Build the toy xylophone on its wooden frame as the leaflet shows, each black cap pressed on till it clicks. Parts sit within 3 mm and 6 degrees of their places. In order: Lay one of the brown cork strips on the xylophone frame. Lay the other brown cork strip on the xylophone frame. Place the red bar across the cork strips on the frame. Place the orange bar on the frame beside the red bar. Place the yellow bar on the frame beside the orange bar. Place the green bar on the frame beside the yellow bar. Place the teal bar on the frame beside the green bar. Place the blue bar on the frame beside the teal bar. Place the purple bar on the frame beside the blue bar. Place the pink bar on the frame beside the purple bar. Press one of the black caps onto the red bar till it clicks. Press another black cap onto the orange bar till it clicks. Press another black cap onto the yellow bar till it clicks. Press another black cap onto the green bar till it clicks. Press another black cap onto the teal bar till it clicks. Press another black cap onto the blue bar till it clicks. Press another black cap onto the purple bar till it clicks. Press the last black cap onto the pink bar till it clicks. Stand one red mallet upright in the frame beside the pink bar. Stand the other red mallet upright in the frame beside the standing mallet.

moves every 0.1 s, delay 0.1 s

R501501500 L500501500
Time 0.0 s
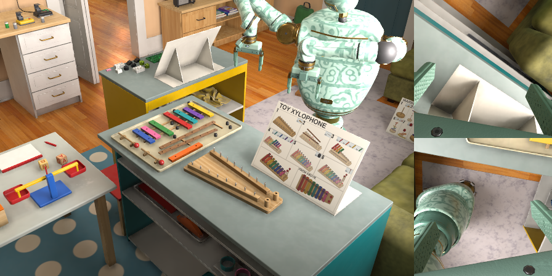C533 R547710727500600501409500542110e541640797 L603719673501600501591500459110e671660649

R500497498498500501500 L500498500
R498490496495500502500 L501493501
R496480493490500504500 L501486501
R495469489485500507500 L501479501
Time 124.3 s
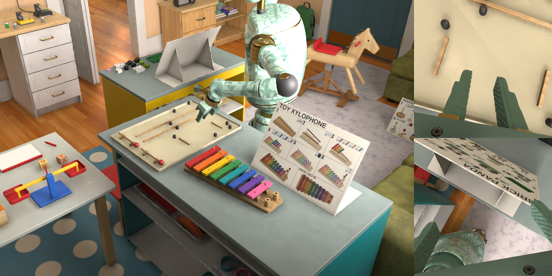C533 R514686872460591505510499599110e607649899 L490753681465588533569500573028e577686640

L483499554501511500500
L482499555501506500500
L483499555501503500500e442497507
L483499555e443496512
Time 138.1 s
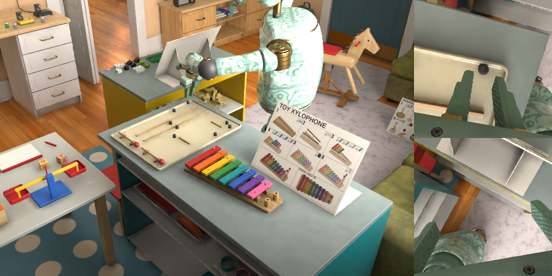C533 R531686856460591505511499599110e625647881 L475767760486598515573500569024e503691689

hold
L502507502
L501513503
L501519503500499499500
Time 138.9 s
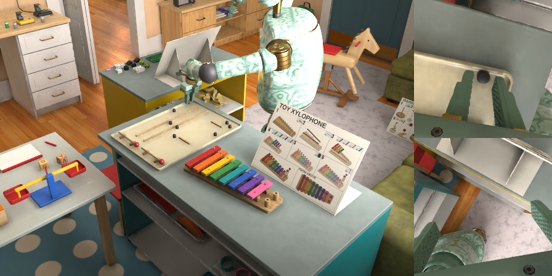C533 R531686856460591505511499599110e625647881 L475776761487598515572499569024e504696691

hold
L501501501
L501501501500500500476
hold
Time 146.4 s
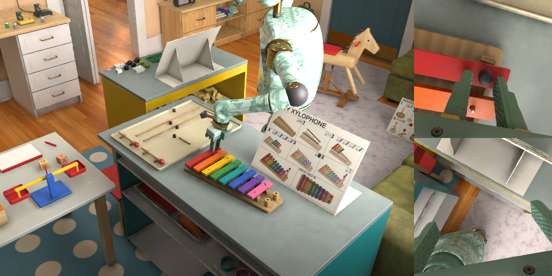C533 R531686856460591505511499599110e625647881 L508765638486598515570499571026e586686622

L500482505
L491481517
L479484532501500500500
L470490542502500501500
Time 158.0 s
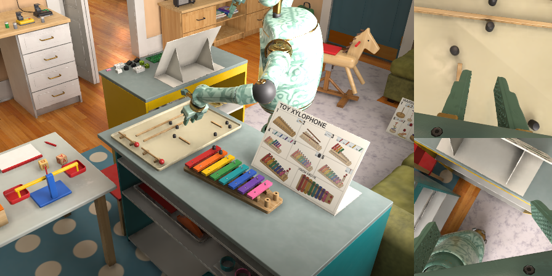C533 R531686856460591505511499599110e625647881 L476757680472587541582500557029e554685627

L472503543500511500500
L472504543500511500500
L473508541500510501500
L476513538500508501500
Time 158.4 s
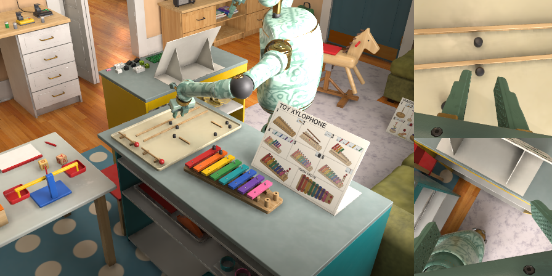C533 R531686856460591505511499599110e625647881 L463759698479587545590499543029e533685638

L483517528
L491518516500501500500
L498512507
hold
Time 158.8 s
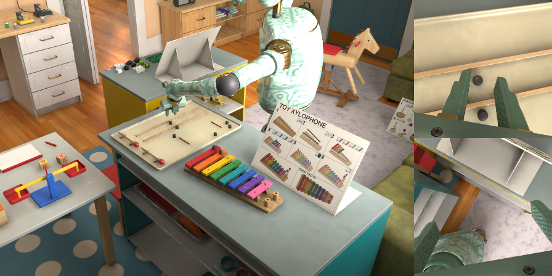C533 R531686856460592505511499599110e625647881 L455765710483587547593499536029e522689648

hold
L503501501
hold
L502505502
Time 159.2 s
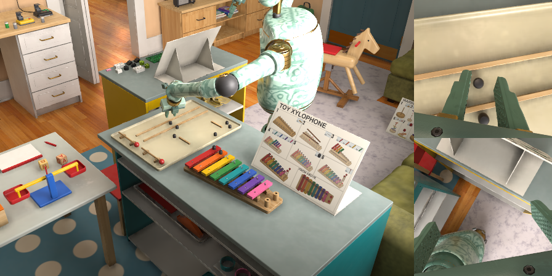C533 R531686856460591505511499599110e625647881 L454766710482586547593499536029e522690649

L502511502
L502517502
L502519501499500500500
L503518501
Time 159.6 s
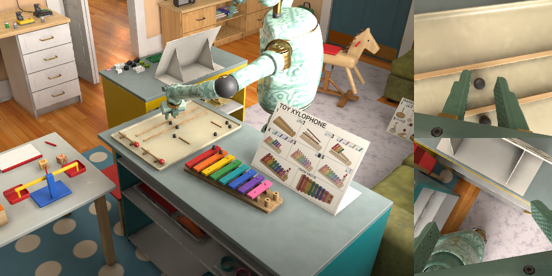C533 R531686856460591505511499599110e625647881 L454771710482586547593499536029e521692650

L502513501
L503507502
hold
hold
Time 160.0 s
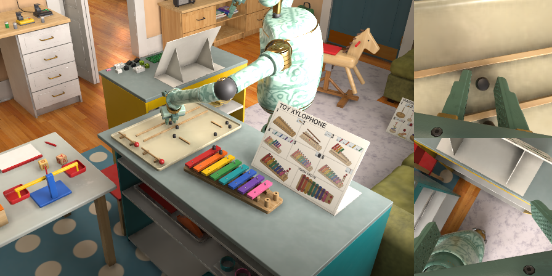C533 R531686856460591505511499599110e625647881 L454776710483587547593499536029e520695651

hold
L503500502499500500471
hold
hold
L502499501500500500500
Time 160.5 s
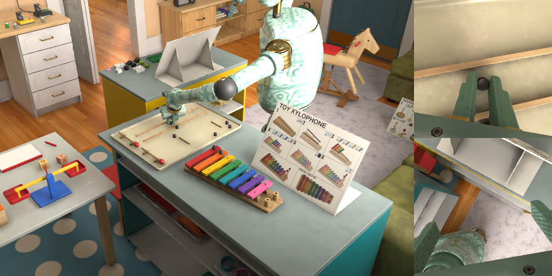C533 R531686856460591505511499599110e625647881 L454777710483587546593499536015e520695651

L502495501
L503484501
L505472499
L511463491499499500500
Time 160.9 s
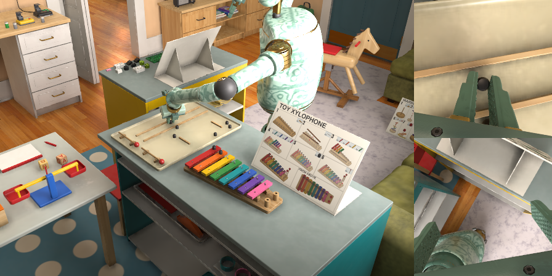C533 R531686856460592505511499599110e625647881 L454774710483587547593499536014e521694651

L520464480500498500500
L528472470500496500500
L533482463500494499500
L535490459500494499500e541495471
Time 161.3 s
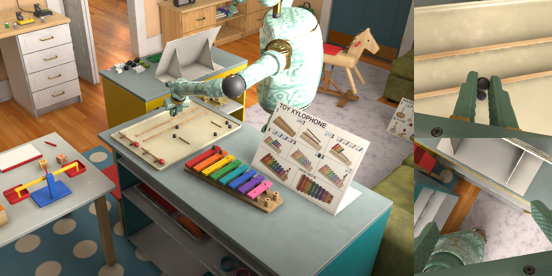C533 R531686856460591505511499599110e625647881 L460760702480586546592500539014e530687640

L536496458500494499500
L537498458499494499500
L537499458499494499500
L536499458500494499500
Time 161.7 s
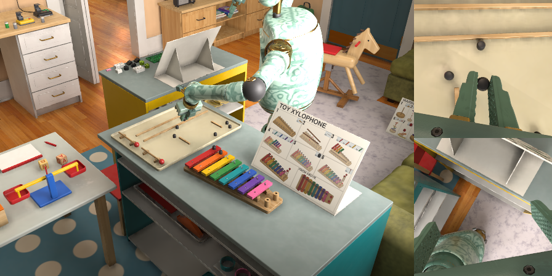C533 R531686856460591505511499599110e625647881 L472757686477586545589500547014e550685628

L536499458500494499500
L536499458499494500500
L537499458499494500500
L537499457500493499500
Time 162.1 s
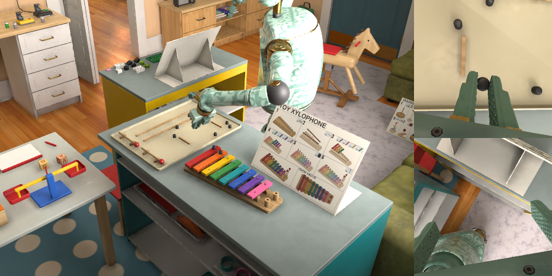C533 R531686856460591505511499599110e625647881 L488755665472586542583501555014e572685622

L536499457500493499500
L536499458500494499500e532502502
L536499458500494499500e528504504
L536499458500494500500
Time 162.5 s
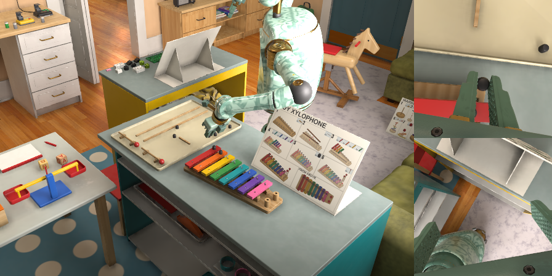C533 R531686856460591505511499599110e625647881 L502755646468587539578500563014e592684623

L535500458500494500500
L534500460500495500500
L531502465500496499500
L524505473
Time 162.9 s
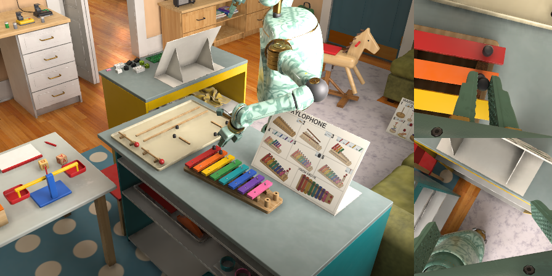C533 R531686856460591505511499599110e625647881 L516754628465586536572500569014e607684626

L516506484e491507497
L508504494
hold
hold
